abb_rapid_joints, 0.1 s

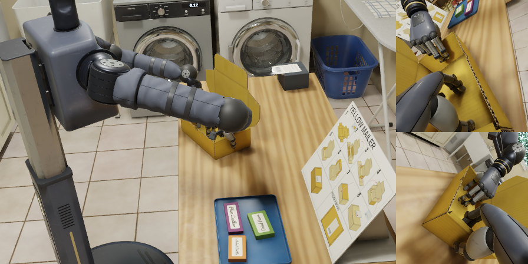R joints 71 43 -110 91 -65 19 107, 501 -113 41, 25 9 -96, 1 100 10, 15, tips 14 30 125, 24 60 125, 6 60 124, -11 43 54, -22 41 51. L joints 45 30 -68 81 -99 53 130, 491 53 17, 1 -1 -100, -8 100 -1, 59, tips 14 -10 124, 24 -83 125, 6 -85 125, -10 -40 65, -21 -39 59. Torso joints 756. Base. Camera -311 -1394 1084, 40 74 -55, 86 -51 -7
T_ROB_R: MoveAbsJ [71.3,43.4,-110.5,91.1,-65.1,19.2,106.7], vmax, fine, tool0;
T_ROB_R: g_MoveTo 15.1;
T_ROB_R: Set_thumb [14.0,30.0,124.9];
T_ROB_R: Set_index [23.7,60.2,124.6];
T_ROB_R: Set_middle [6.2,59.9,124.5];
T_ROB_R: Set_ring [-10.7,43.3,54.5];
T_ROB_R: Set_little [-22.4,41.4,51.3];
T_ROB_L: MoveAbsJ [44.5,29.5,-68.4,81.0,-99.3,53.0,129.6], vmax, fine, tool0;
T_ROB_L: g_MoveTo 59.2;
T_ROB_L: Set_thumb [14.2,-9.9,123.7];
T_ROB_L: Set_index [23.8,-83.2,125.1];
T_ROB_L: Set_middle [5.8,-85.0,125.1];
T_ROB_L: Set_ring [-10.1,-40.2,64.9];
T_ROB_L: Set_little [-21.2,-38.9,58.8];
Set_torso [756.3];
Set_base [0.0,0.0,0.0];

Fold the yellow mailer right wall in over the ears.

T_ROB_R: MoveAbsJ [69.2,43.1,-108.5,88.8,-62.2,22.0,104.5], vmax, fine, tool0;
T_ROB_R: g_MoveTo 0.4;
T_ROB_R: Set_thumb [18.0,61.0,112.9];
T_ROB_R: Set_index [21.7,50.2,120.6];
T_ROB_R: Set_middle [5.2,48.9,119.5];
T_ROB_R: Set_ring [-10.7,42.3,58.5];
T_ROB_R: Set_little [-21.4,40.4,53.3];
T_ROB_L: MoveAbsJ [43.6,28.9,-68.2,78.4,-97.7,52.6,126.8], vmax, fine, tool0;
T_ROB_L: g_MoveTo 58.0;
T_ROB_L: Set_thumb [15.3,-10.4,124.2];
T_ROB_L: Set_index [23.1,-82.4,125.2];
T_ROB_L: Set_middle [6.1,-83.5,125.5];
T_ROB_L: Set_ring [-10.3,-40.0,64.1];
T_ROB_L: Set_little [-20.8,-38.9,59.0];
Set_torso [754.2];
